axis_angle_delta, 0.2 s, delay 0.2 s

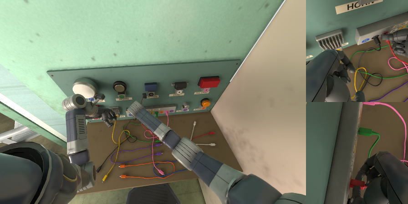R 529 162 93, 39 54 -74, 4 -82 -57, 2, tips 16 34 106, 18 57 109, 7 46 61, -10 44 54, -23 42 50. L 399 281 184, -33 -58 -74, -85 -15 50, 25, tips 16 -19 106, 17 -75 108, 6 -43 74, -10 -41 66, -22 -39 60. Base. Camera 110 13 757, 64 9 -76, 15 -99 0

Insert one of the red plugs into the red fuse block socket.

right position: 0.0 0.1 0.0; gripper: 0.5; thumb: 0.0 -0.2 0.0; index: 0.0 0.4 0.0; middle: 0.0 -0.1 0.1; ring: 0.0 0.0 0.1; little: 0.0 0.0 0.1
left position: 0.0 0.0 0.0; gripper: 2.5; thumb: 0.0 0.0 0.0; index: 0.0 -0.1 0.0; middle: 0.0 0.0 0.0; ring: 0.0 0.0 0.0; little: 0.0 0.0 0.0
base: 0.0 0.0 0.0
